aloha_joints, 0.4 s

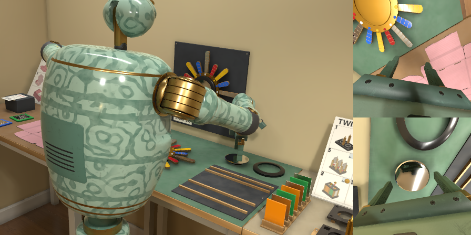R joints 73 14 -65 52 93 -106 -56, 614 -151 42, 1 1 -100, -84 -55 -1, 110. L joints 108 69 -113 119 112 -91 -56, 414 327 127, 0 1 -100, -72 69 0, 67. Torso joints 302. Base. Camera -727 -812 667, 76 56 -31, 60 -80 5
[1.879, 1.196, -1.966, 2.082, 1.961, -1.585, -0.978, 0.61, 1.276, 0.239, -1.138, 0.908, 1.629, -1.850, -0.985, 1.00, 0.302, 0.000, 0.000, 0.000]

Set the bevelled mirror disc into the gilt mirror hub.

[1.880, 1.194, -1.966, 2.082, 1.961, -1.587, -0.974, 0.61, 1.258, 0.227, -1.141, 0.885, 1.601, -1.814, -1.010, 1.00, 0.302, 0.000, 0.000, 0.000]
